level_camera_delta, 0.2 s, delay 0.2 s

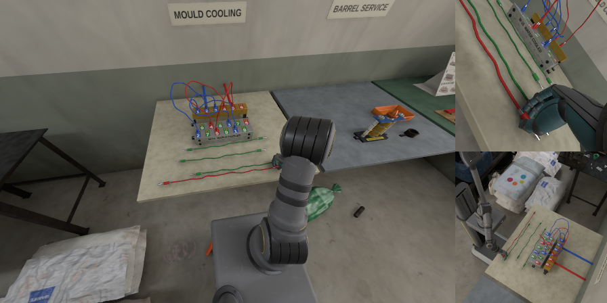R 254 662 431, 7 100 7, -40 -4 91, 11, tips 12 26 105, 21 51 106, 6 48 106. Base. Head -9 52. Camera 675, 0 78 62, 100 0 0

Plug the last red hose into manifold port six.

R501507498500500500489t502514496i499493498m499495497 B500500500
